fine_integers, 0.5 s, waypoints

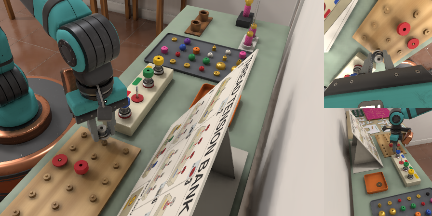R 681 12 46, 0 0 -100, -22 -97 0, 28. Camera 1079 -226 536, -50 54 -68, 72 70 2
68131,1195,4607,31203,-3528,-71,2797

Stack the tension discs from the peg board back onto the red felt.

66602,6422,11791,31348,-2087,-60,2170
